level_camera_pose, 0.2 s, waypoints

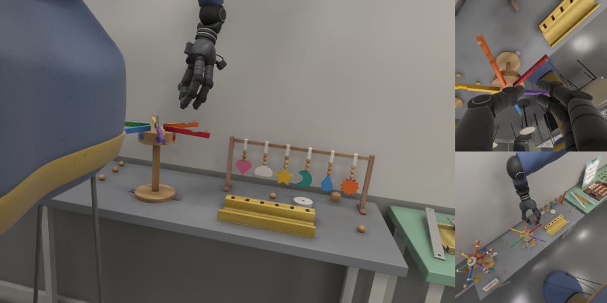R -98 113 934, -17 91 -39, 53 -25 -81, 23, tips 0 -24 177, 15 22 178, -15 22 178. Base. Camera 404, 2 26 97, 100 -9 0
R475528484483591461553475419023t500500500i500500500m500500500 B500500500

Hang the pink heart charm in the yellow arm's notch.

R483530485465586464527472408024
